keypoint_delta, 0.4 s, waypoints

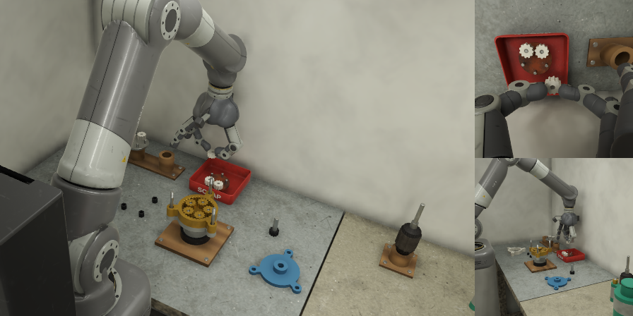R 18 755 1079, -2 100 1, -87 -3 50, 14, tips 0 -21 158, 30 99 175, 0 16 160, -30 98 176. Camera 853, 7 58 81, 99 -11 0

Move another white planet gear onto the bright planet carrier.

R400490542490500511510500481t500505498i500496502m500492497r500498500
